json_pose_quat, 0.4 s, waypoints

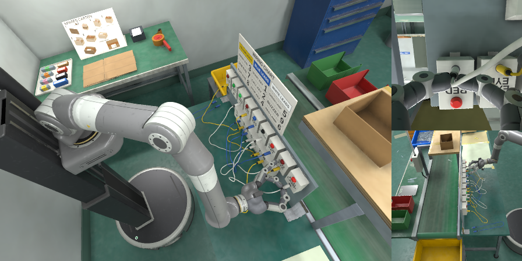R 611 -482 970, 97 -14 -21, 16 99 7, 4, tips 0 -18 159, 30 94 176, 0 10 161, -30 94 177. Base. Camera 286 -576 1781, 17 53 -83, 87 -48 -13
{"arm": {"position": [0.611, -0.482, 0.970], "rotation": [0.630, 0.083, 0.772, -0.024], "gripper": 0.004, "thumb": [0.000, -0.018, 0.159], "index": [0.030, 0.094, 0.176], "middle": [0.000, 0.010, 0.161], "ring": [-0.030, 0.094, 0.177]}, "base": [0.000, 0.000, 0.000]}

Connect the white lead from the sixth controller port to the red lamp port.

{"arm": {"position": [0.624, -0.483, 0.970], "rotation": [0.630, 0.081, 0.772, -0.022], "gripper": 0.000, "thumb": [0.000, 0.002, 0.146], "middle": [0.000, -0.020, 0.139]}}
